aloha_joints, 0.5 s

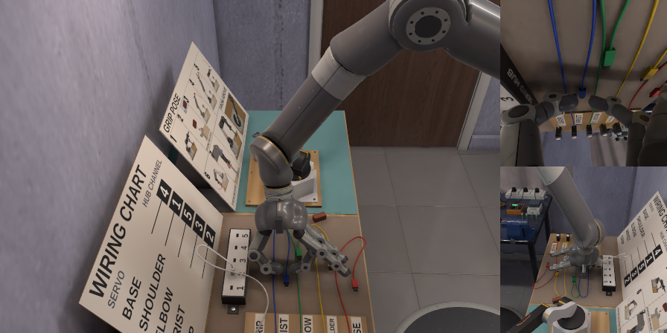R joints -21 56 -7 94 29 56 126, 546 254 22, -25 37 -89, -92 -37 10, 15, tips 0 -20 158, 30 124 158, 0 18 160, -30 125 157. Torso joints 872. Camera 321 830 888, 34 -66 -66, -91 -42 -5
[-0.358, 0.982, -0.124, 1.638, 0.506, 0.984, 2.195, 0.10, 0.000, -0.020, 0.158, 0.030, 0.124, 0.158, 0.000, 0.018, 0.160, -0.030, 0.125, 0.157, 0.872]

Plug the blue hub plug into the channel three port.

[-0.338, 1.024, -0.098, 1.616, 0.503, 0.955, 2.196, 0.10, 0.000, -0.021, 0.157, 0.030, 0.125, 0.156, 0.000, 0.017, 0.160, -0.030, 0.125, 0.157, 0.873]
